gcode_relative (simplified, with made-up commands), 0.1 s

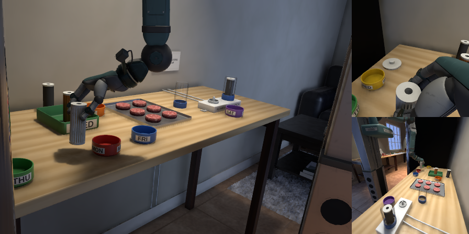R 502 282 117, 12 62 -78, 98 -20 0, 30, tips 16 24 124, 21 68 125, 4 69 125. Camera -28 836 361, 41 -86 -30, -88 -46 11

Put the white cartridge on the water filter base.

G91 G1 X-0.7 Y-3.9 Z1.0 A0.0 B0.0 C-0.3 S15.4
